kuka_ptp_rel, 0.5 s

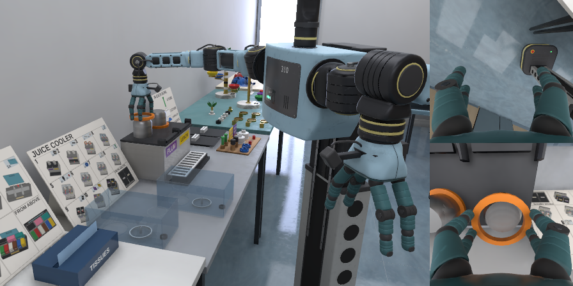R joints 72 80 -74 62 -92 87 106, 424 -621 264, 0 0 -100, 56 83 0, 88, tips 19 -51 132, 19 53 132, -19 52 132, -19 -53 132. L joints 86 124 -72 119 -81 101 -94, 236 527 378, 0 0 -100, 0 -100 0, 112, tips 19 66 131, 19 -66 131, -19 -66 131, -19 66 131. Torso joints 748. Base. Camera 619 937 677, -30 -90 -33, -95 31 2

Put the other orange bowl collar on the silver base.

R: PTP_REL {A1 -2.12, A2 -0.08, A3 -0.81, A4 0.48, A5 0.96, A6 -2.72, A7 0.54}
R: GRIP(73.4)
